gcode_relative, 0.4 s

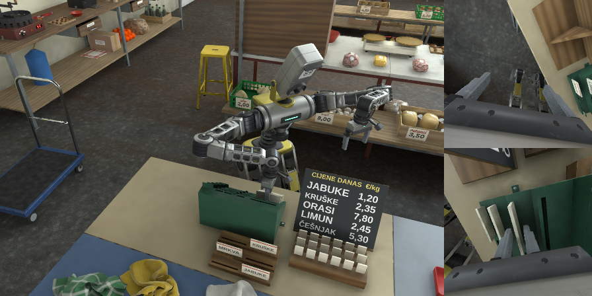R 342 -257 146, 0 -1 -100, 69 -73 1, 24. L 358 188 297, 0 0 -100, 0 -100 0, 110. Base. Camera 1273 -933 1235, -73 35 -59, 44 90 0

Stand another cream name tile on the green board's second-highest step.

T1 G91 G1 X0.0 Y0.1 Z31.5 A0.0 B0.0 C-0.5 S23.9
